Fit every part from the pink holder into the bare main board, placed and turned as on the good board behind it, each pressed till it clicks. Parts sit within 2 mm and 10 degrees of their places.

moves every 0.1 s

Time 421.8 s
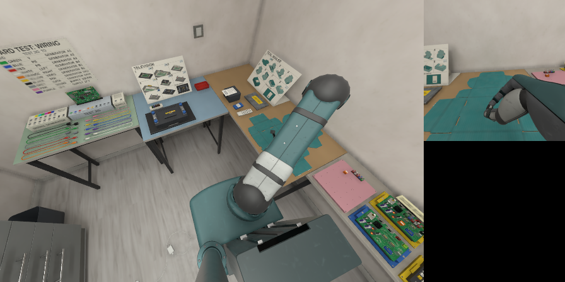C557 R605684378492570571599500512001t516534625i516558626m507543568e576562329

B516499410
B516499411
B516499412
B515499414
B515499418
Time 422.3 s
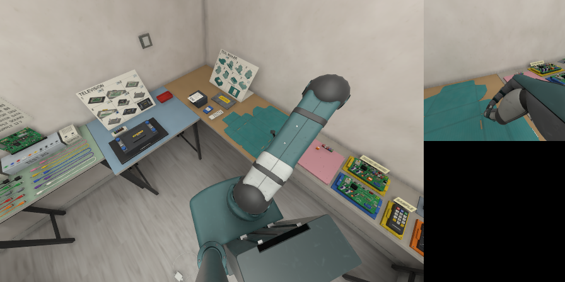C557 R605684377492571570599500511001t516534625i516558626m507543568e576562329

B514499422
B513499425
B512499430
B512499436
R499500500 B511499441
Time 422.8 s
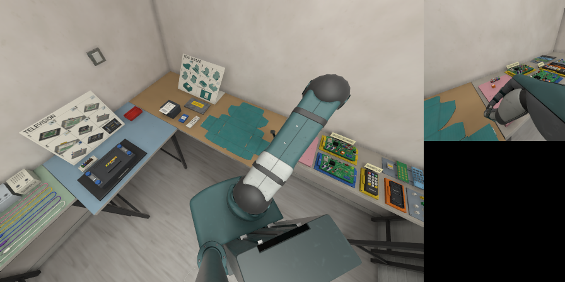C557 R605684377492570571599500512001t516534625i516558626m507543568e575562329

B510500447
B508500455
B507500462
B506500469
B505500476
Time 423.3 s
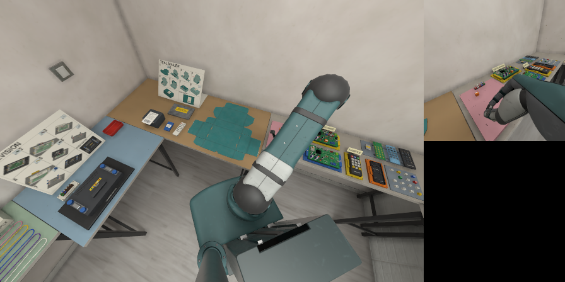C557 R605684377492570571599500512001t516534625i516558625m507543568e576562329

B503500483
R499499500 B502500491
hold
hold
hold
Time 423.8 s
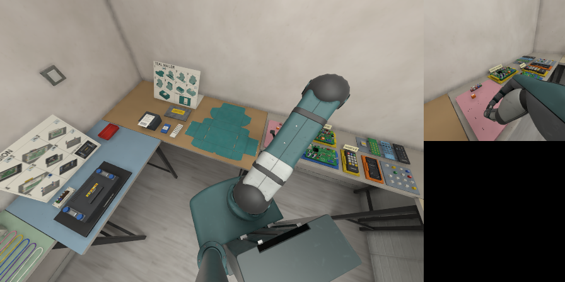C557 R604684377492570571599500512001t516534625i516558626m507543568e576562329

hold
R504500501500501500500 B500500500
R510500502
R520500504500503500500
R531500505500505500500
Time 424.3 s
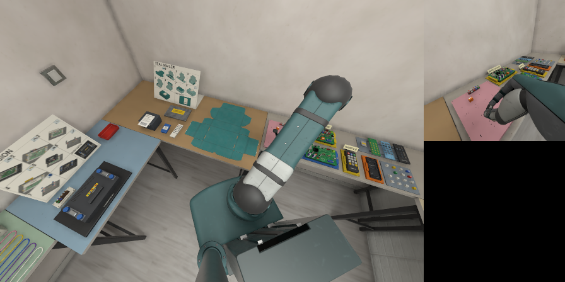C557 R609684378493570571600500510001t516534625i516558625m507543568e577562328

R542500505500506500500
R551499504500507500500
R558499501500508500500t500505498
R561500498500508500500t501506498m500501499
R562500495500508500500i501494498
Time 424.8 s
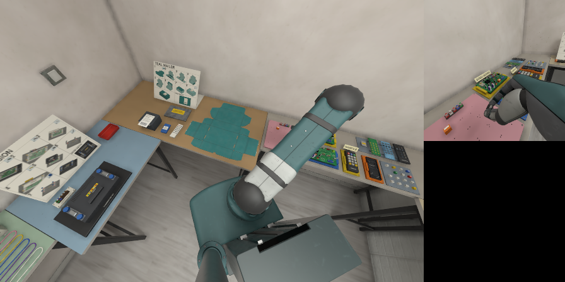C557 R639684381503570571600500495001t516535624i516558626m507544567e585566324

R563500492500509500500t500507498i501493498m500501498
R564499489500509499500m500500497
R565500486500508499500m500500497
R565500483499508500500
R565502480500509500500t501507498m500501498
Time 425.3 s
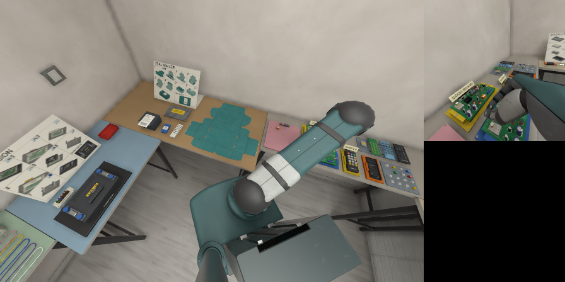C557 R673684375514571569598500480001t516535624i516558626m507544564e596574318

R565508476500509499500
R564515473500508499500
R558522473500508500500
R550528474500507500500
R539532478500505499500
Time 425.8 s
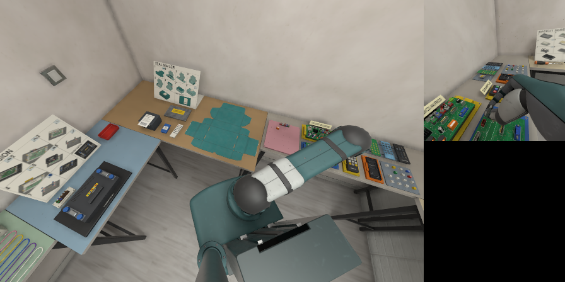C557 R703695363523571567594501467001t516535624i516558626m507545563e607592312

R528533483500504499500
R515531489
R506528493
R502521496t500506498i501494498
R501515498t500503499i501496499m500499501
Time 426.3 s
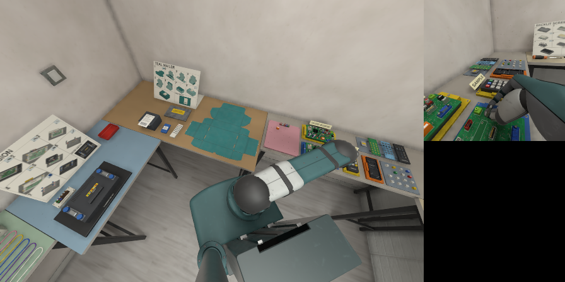C557 R708709359525571566593500464002t516535624i516558626m507545563e611609310

R500507499m500499503
Ri500497499m500499504
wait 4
R500500500500500500500
hold
hold
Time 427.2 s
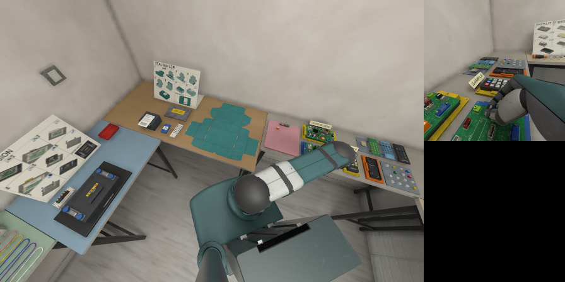C557 R708710359526570566593500464002t516535624i516558626m507544567e611611310

R499500498
R499500497
hold
R500502500
R500503500
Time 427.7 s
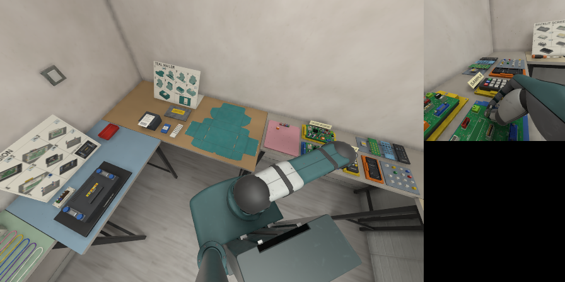C557 R708710359526571566593500464002t516535624i516558626m507544567e611611309

R500503500
R500502500
hold
hold
R500500500
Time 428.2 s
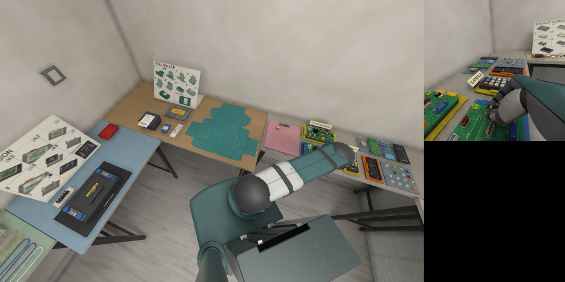C557 R708711359526571566593500464002t516535624i516558626m507544567e611612309

hold
hold
Rt500502499i500498499
Rt499500500i500500501
Rt500498500i500502500
Rt500496500i499504500
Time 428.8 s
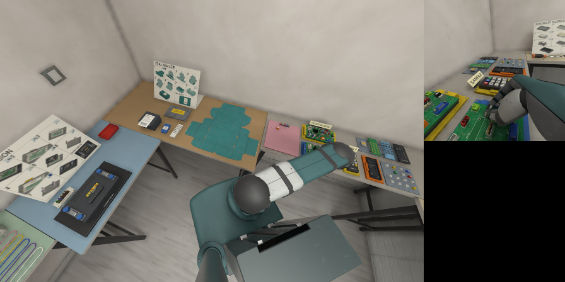C557 R708711359526570566593500464003t516534624i516559626m507544567e611612309

hold
Rt500498500
Ri500502500
Ri500502500
R500498500t500501500
R500494500
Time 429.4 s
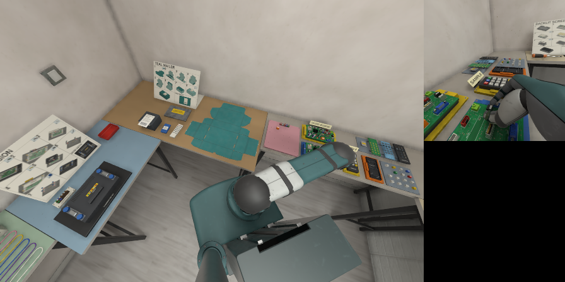C557 R708711359526571566593500464008t516531624i515563625m507544567e611612309

R500491500m500500502
R499490501
R498493501
R499496501t500499500m499500502
hold
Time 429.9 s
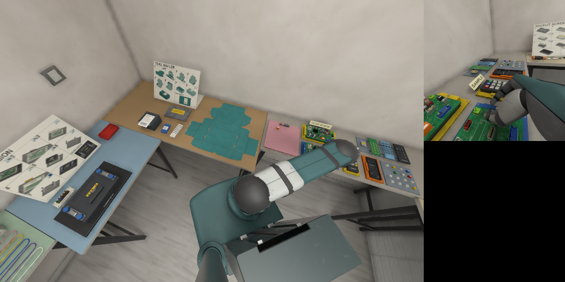C557 R708707359526570566593500464007t516531624i515563626m507544569e611608309

Rm500500502
Rm500500502
Rt499504500i500494500m500499504
hold
Rt500504500i501494500
Rt500504500i501494500
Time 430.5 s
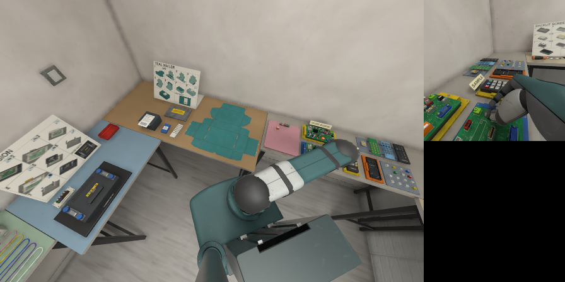C557 R708707359526570566593500464001t515534624i516558626m506543574e611608309

Rt500504500i501494500
Rt500504500i501494499
R500501500t500504500
R500504500t500504500
R500506500t500505500i500499500
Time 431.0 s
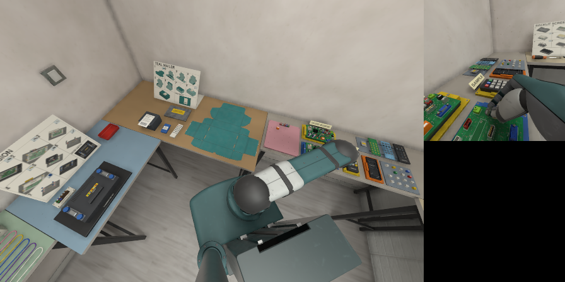C557 R708708359526570566593500464000t515539625i517552625m506543574e611609309

R500506500t500502499
R499507500t501511496i501489496m500500498
R499508500t502521491i503479491m500500497
R499509500t503527488i505474487m500500497
R498510500t503526488m500500497
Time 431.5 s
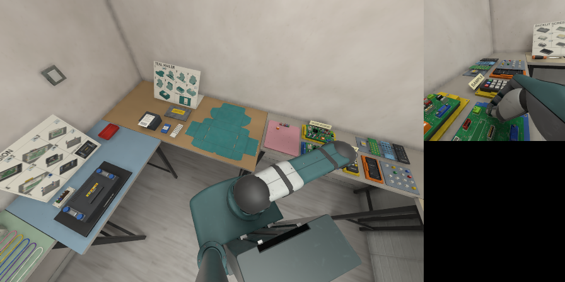C557 R709709359526570567593499464000t515541624i518549625m506543571e612611310

R498511500m500500497
Rm500500497
R498512500m500500497
Rm500500497
Rm500500497
Rm500500497
hold
Rm500501498
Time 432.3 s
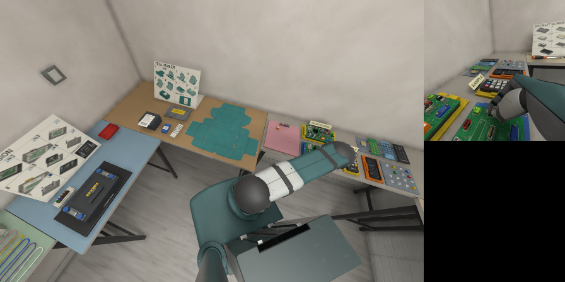C557 R709709359527569567593499464000t515541624i517549625m506543564e612611310

hold
R498513501
R498514501m500501499
R498516500
hold
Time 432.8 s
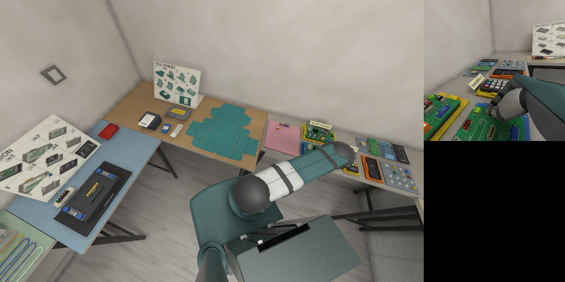C557 R709709359527569567593498464000t515541624i517549625m506545563e612612310

hold
R497516501
R497517501
hold
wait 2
R500506501499500502500t503523490i504480490m500500501
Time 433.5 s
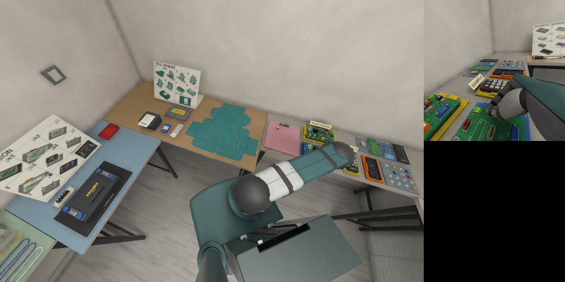C557 R709709360527569567593498464000t515541624i517549625m506545563e612612310

R498510501t501510495i501493496m500499505
R498511501499500502500t500495499i498511501m500499509
Rt500491500i498514501m500501508
R498509500t500491501i498515501m500500506
R498505500i497516501m500499504
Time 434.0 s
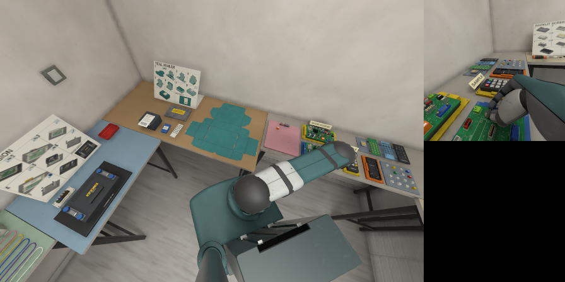C557 R709709359526570567593499464002t515533624i517554623m506545572e612611310

R499500500i497517502
R499494500i497517503
R498487504499498500500i499505502
R494483509497496500500i500496501
R487489519493492500500i501493500
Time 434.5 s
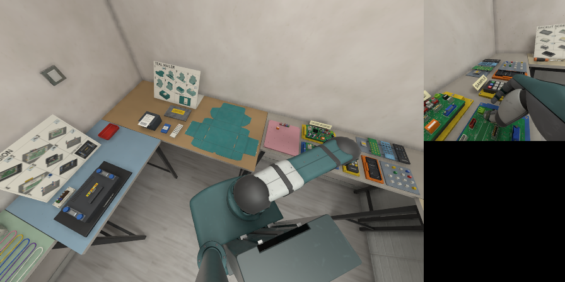C557 R706704362523572565595498468009t515531624i515567626m506543574e611606310

R480495529490488499500
R470498539486483498500
R462497547483479497500
R455498550482476496500
R453498551482475496500
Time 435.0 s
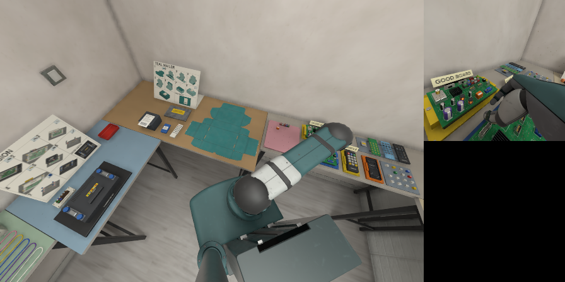C557 R687704383507588547599489505008t515531625i515564626m506543574e605599320

R451498549482474496500
R449497547482473495500
R447498544482473494500
R446498541483473494500
R446498538484472493500
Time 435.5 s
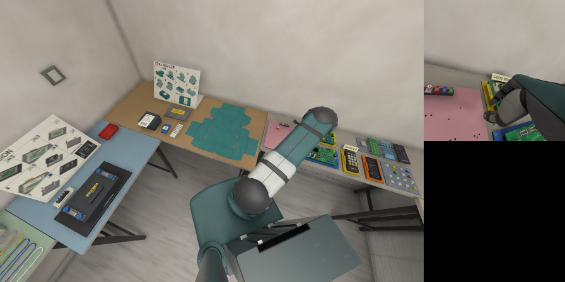C557 R660703405501598518583489555008t515531624i515563626m506543574e594593333

R445498535484472493500
R444499532485472493500
R447498530486473493500
R453499524488476494500
R461500518491481495500
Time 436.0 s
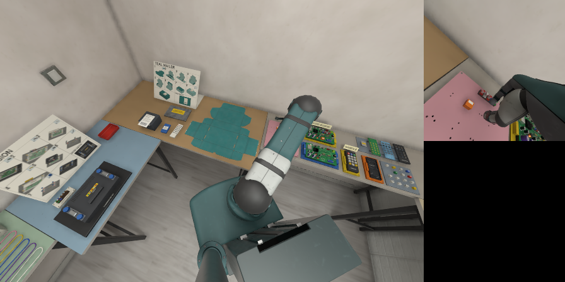C557 R635702418511599495546499589008t515531625i515563626m506543574e582589342

R472504512494487497500
R482508508496491498500
R490512505
R496515502
R498514500500500500500
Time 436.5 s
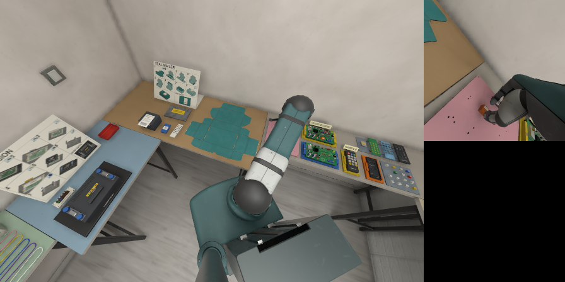C557 R628707421515599492536502593008t515531624i515563626m506543574e579591345

R499510500
hold
R500502500
hold
hold
R502500500501500499500t500497500i500502500
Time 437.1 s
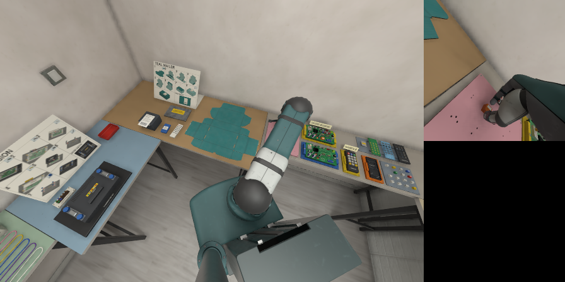C557 R628710421515599492536502593008t515531625i515563626m506543574e579594346

R503500500502500498500
R502503500t500498500
R500506500
R500507500
R500506500
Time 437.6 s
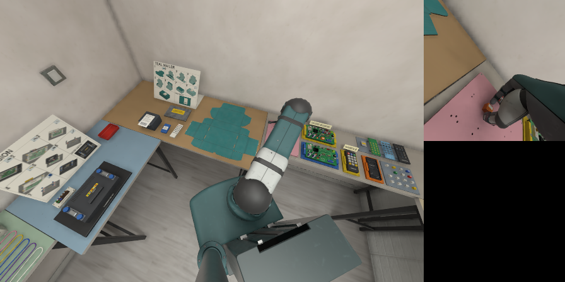C557 R629712421516598494536500593011t515528624i516565626m506543574e579595346

R500504500
R500502500
hold
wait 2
Rt500506500i500494500
hold
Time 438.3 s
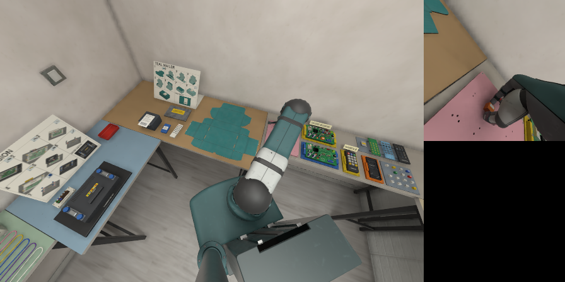C557 R629713421516598494536500593010t515529625i516564626m506543574e579596346

Rt500506500i500493500
Rt500505500i501493500
Rt501503499i501495499
Rt501507498i501492497m500500497
Rt501508497i501492496
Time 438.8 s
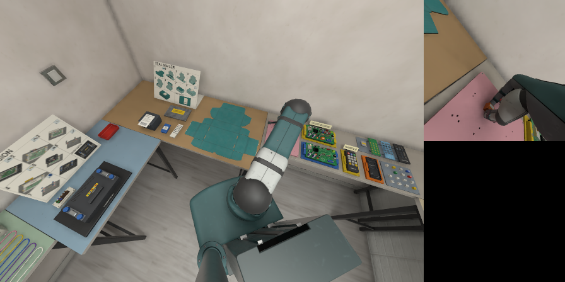C557 R629713421516598494536500593003t515533625i516559626m506543573e579596346

Rt501511497i502490497m500500497
R500499500m500500497
R500498500m500500497
R500497500
R500496500m500500497
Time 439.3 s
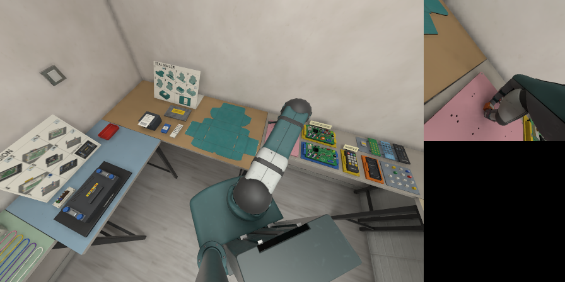C557 R629712421516598494536500593002t515534625i517559626m506543569e579596346

R500493500
R500487500
R501481499m500500497
R503474498
R508475494500501500500
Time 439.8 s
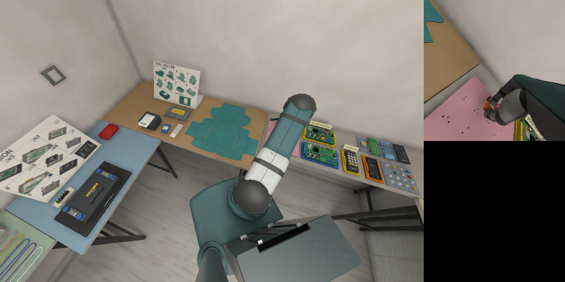C557 R630703420517598494536500593002t515534625i517559626m506544565e579589345

R517482489500503500500m500501498
R528491482500506500500
R538497474500508500500
R546499467500509500500
R550500462499510500500
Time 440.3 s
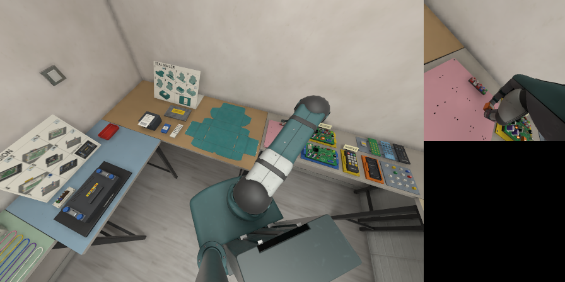C557 R648699408516598492548500588003t515534625i517559626m506545563e585586338

R551500458499511500500
R550500455500511500500
R548501452500511500500
R546501450500511500500
R544500448500511500500
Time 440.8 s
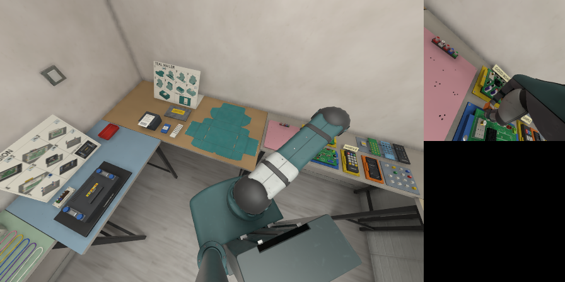C557 R670700386513599489563500577003t515534625i517559626m506545563e597588327

R542500447500511500500
R540500445500510499500
R539500443499510499500
R536500442500511500500
R533500442500511500500
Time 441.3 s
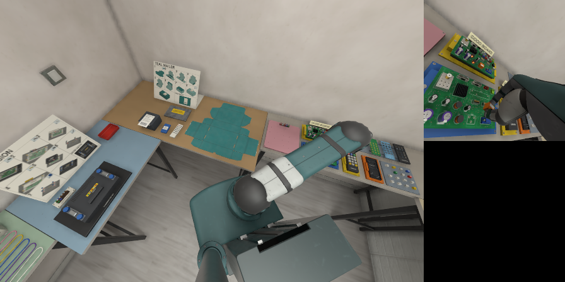C557 R692700354510599486579500562003t515534625i517559626m506545563e606589314

R528501446500509500500
R522501454499508500500
R516500464500506500500t502510498
R510499476500504499500
R505500487
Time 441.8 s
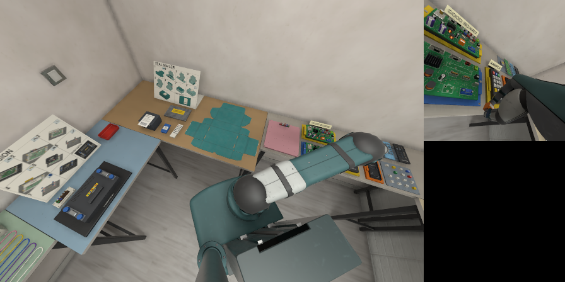C557 R701700336509598485585500552003t516534625i517559626m506545563e610591304

R502500494
hold
hold
hold
B500500501
B499500505
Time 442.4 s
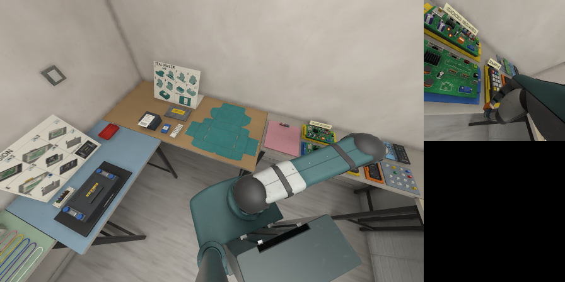C557 R702700335509598485585500552003t516534625i517559626m506545563e610591303

B497500511
B495500518
B494500525
R499500501 B493500531
B491500536
